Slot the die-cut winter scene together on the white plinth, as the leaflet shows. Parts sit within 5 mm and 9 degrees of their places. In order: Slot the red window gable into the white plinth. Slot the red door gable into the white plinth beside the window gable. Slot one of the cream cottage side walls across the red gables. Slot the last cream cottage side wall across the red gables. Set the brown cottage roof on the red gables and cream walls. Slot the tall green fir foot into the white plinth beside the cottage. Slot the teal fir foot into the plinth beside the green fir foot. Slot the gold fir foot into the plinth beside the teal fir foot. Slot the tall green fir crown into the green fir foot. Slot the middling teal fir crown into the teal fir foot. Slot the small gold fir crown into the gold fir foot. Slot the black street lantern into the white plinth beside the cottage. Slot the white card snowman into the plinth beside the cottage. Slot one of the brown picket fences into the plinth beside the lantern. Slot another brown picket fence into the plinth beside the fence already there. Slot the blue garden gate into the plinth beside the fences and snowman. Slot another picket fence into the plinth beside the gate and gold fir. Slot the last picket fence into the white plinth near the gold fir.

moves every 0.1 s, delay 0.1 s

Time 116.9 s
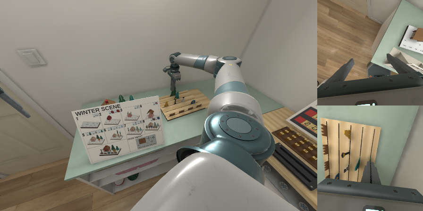C544 R529638440500600500463500593002e582558373 L357585308500600499562501579128e356530224 E453544

R478455492500516500500
R465454488500521500500
R455457486500522500500e474489512
R448464484500523500500e468489513 Le501500503
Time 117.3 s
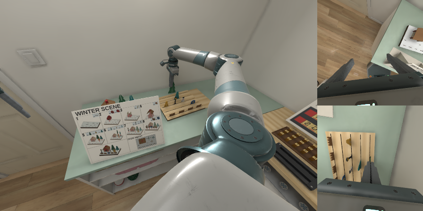C544 R521624438500600501480499598002e579555375 L356585308500600499562501579128e356530224 E453544

R445468482499523500500e463489514
R443472481499523500500
R442475481500523500500
R440477481500524500500
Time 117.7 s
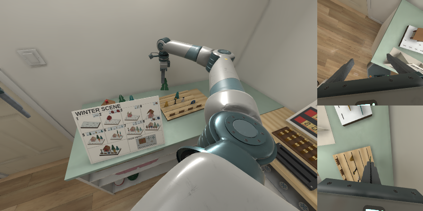C544 R503614432500600500506500600002e568552379 L357585308500600499562501579128e356529224 E453544

R440479481500524500500
R439479481500523500500
R439479480500523501500e451491508
R439480480500523501500e450490506
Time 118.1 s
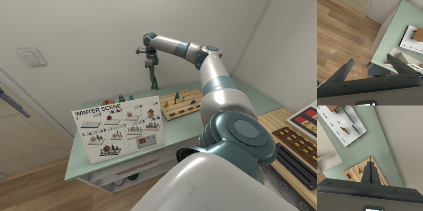C544 R483607427500600500533500594002e553550382 L357585308500600499562501579128e357529224 E453544

R440481480500523501500e447489504 Le500505503
R440482480500523500500e445491502
R439482481500524500500e441490500
R438483481500524500500e440489497
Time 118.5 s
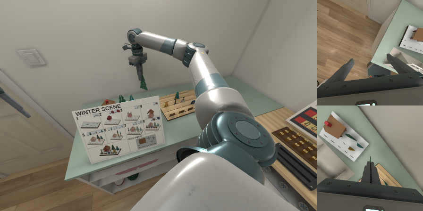C544 R463602421500600500557500582002e537546383 L357585308500600499562501579128e356530224 E453544

R438486480501523500500
R439489480501523501500
R440494480501523501500
R446503482500521501500
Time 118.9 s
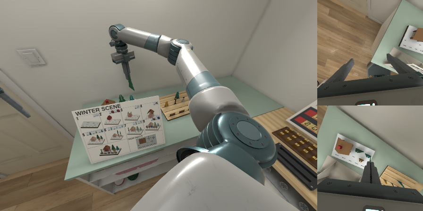C544 R443597415500600500577500564002e518543382 L357585308500600499562501579128e357530224 E453544

R455511485500518500500
R470517490500513500500
R485518494501509501500
R495514497
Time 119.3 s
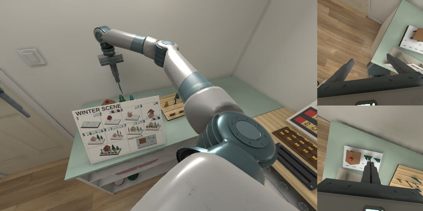C544 R429601411500600500588500547002e507545379 L357585308500600499562501579128e357530224 E453544

hold
R501501499
hold
hold
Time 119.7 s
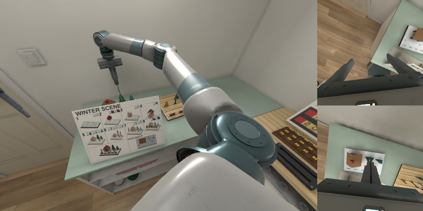C544 R428604411499600500589500545002e507546379 L357584308500600499562501579128e357530224 E453544

hold
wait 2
R501499499500500499500
hold
hold
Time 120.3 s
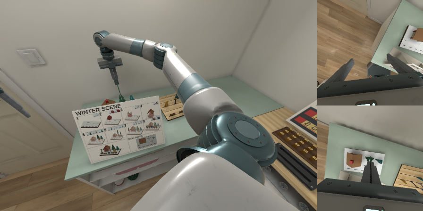C544 R428604411500600500589500545002e507546379 L357584308500600499562501579128e357530224 E453544

hold
R500501497
R500504496
R500508496
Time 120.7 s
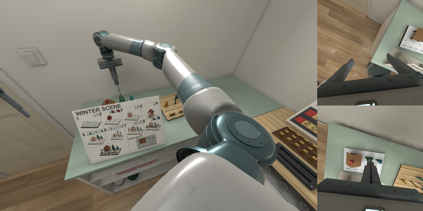C544 R428604410500600500589500545002e507547379 L357585308500600499562501579128e357530224 E453544

R501511497
R501515498
R501518499e498508499
R501521499
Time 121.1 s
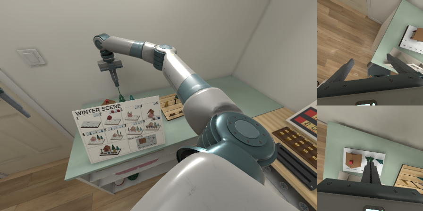C544 R428609410500600500589500545002e507549379 L357584308500600499562501579128e357530224 E453544

R500522499
R500522499
R500522499
R501519499
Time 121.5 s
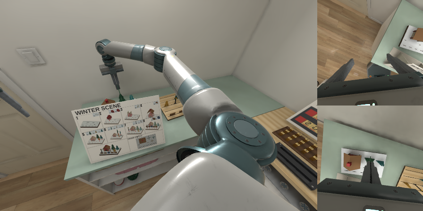C544 R427615410500600500589500545002e507552380 L357584308500600499562501579128e357529224 E453544

R501514498
R501508499
hold
hold
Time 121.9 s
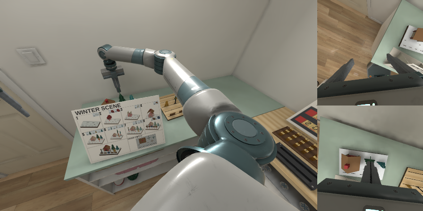C544 R428620410500600500589500545002e508554380 L357584308500600499562501579128e357530224 E453544

hold
hold
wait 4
R501502498
R501507499
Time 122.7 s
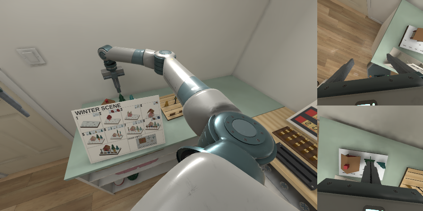C544 R428621410500600500589500545002e508554380 L357584308500600499562501579128e357530224 E453544

R501516499
R501522499
R501527498
R501528498
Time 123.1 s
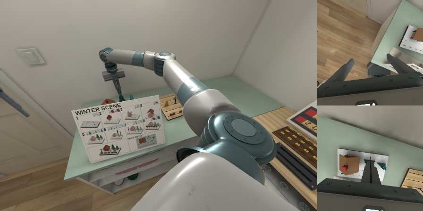C544 R428626410500600500589499545002e508558380 L357584308500600499562501579128e357530224 E453544

R501521499
R501514499500500501520
hold
hold
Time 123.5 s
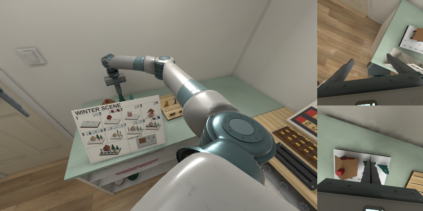C544 R428633410500600500589500545019e508561379 L357584308500600499562501579128e357530224 E453544

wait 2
R500498499
hold
R500497499
R500495498
R501487498
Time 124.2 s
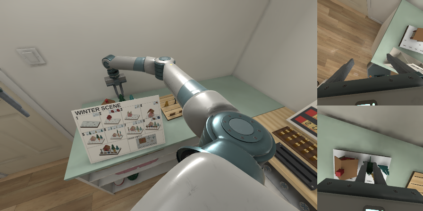C544 R428634410500600500589500545022e508561380 L357584308500600499562501579128e357530224 E453544

R501476498
R501460499500499500500e495480499 Le501501503
R503450499500497500500e496475501
R513449501500492499500e506474501
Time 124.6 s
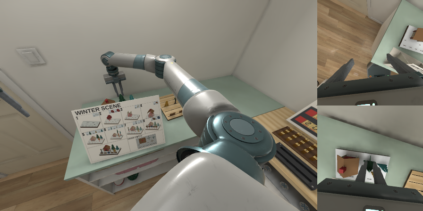C544 R428625410500600500589500545022e509556380 L357584308500600499562501579128e357529224 E453544

R525456503500486500500
R541469506500481500500
R553481508500479500500
R560492509500477500500
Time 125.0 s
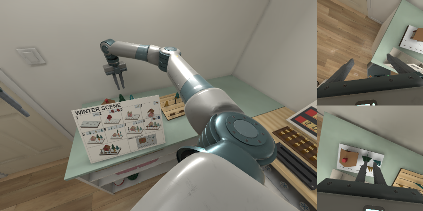C544 R437611412500600500581500559022e520550382 L357583308500600499562500579128e357529224 E453544

R563499509500477499500
R563504509500477499500
R563507509499477499500e554503500
R563508509499476500500
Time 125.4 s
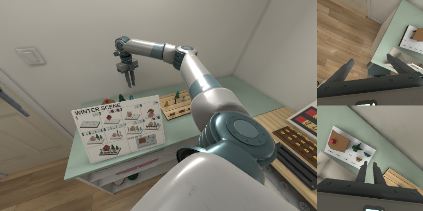C544 R457611415500600501562500578022e539551384 L357583308500600499562501579128e357529224 E453544

R563509509499476500500
R563509509500477500500
R563509509500477499500
R562509509500477499500
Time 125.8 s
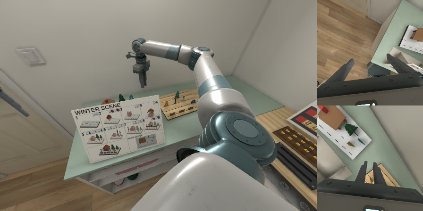C544 R478615418499600500539500592022e558552382 L357583308500600499562501579128e357529224 E453544

R562509509500476499500
R562510509500476500500
R563510509500477500500e543502486
R563511509500477500500e541501485
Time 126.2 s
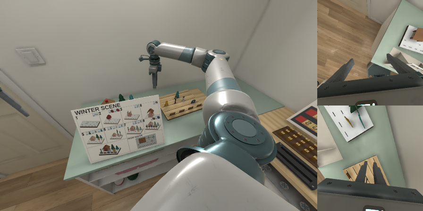C544 R498618422500600500512500599022e574554377 L357583308500600499562501579128e357529224 E453544

R562511509500477500500e539500484
R562513509500476499500
R561514509501477499500
R556516508501478500500
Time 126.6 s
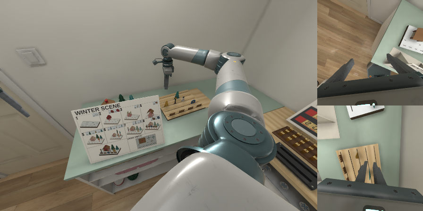C544 R519623425500600500485500599022e587555371 L357584308500600499562501579128e356530224 E453544

R549518507500481500500
R535518504500485500500
R521518502500490499500
R509512500
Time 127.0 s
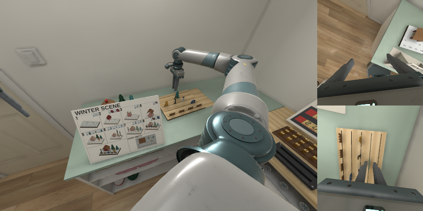C544 R534629428500600500465500594022e594556367 L356583308500600499562501579128e356530224 E453544

hold
hold
hold
hold
hold
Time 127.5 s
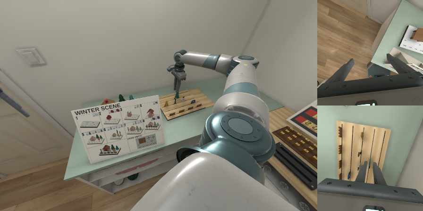C544 R535632428500600500462500593022e594556367 L356584308500600499562501579128e356530224 E453544

hold
hold
hold
R499498499
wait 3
R500508499
R500518499
R500528499
